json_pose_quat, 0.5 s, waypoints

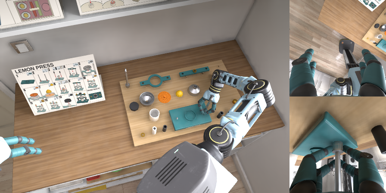R 218 -494 926, -22 60 -77, -94 -35 0, 18, tips 18 -17 130, 19 17 131, -19 4 126, -19 -5 126. L 412 260 1467, 0 0 -100, 0 -100 0, 112, tips 19 66 131, 19 -66 131, -19 -66 131, -19 66 131. Base. Camera 98 81 2047, 33 -32 -89, -69 -72 0
{"right": {"position": [0.218, -0.494, 0.926], "rotation": [0.194, -0.772, 0.538, 0.277], "gripper": 0.018, "thumb": [0.018, -0.017, 0.130], "index": [0.019, 0.017, 0.131], "middle": [-0.019, 0.004, 0.126], "ring": [-0.019, -0.005, 0.126]}, "left": {"position": [0.412, 0.260, 1.467], "rotation": [0.000, -1.000, 0.000, 0.001], "gripper": 0.112, "thumb": [0.019, 0.066, 0.131], "index": [0.019, -0.066, 0.131], "middle": [-0.019, -0.066, 0.131], "ring": [-0.019, 0.066, 0.131]}, "base": [0.000, 0.000, 0.000]}

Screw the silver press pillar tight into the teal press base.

{"right": {"position": [0.221, -0.493, 0.927], "rotation": [0.233, -0.690, 0.638, 0.249], "gripper": 0.003, "thumb": [0.018, 0.016, 0.109], "index": [0.019, -0.030, 0.092], "middle": [-0.019, -0.028, 0.098], "ring": [-0.019, 0.028, 0.099]}}
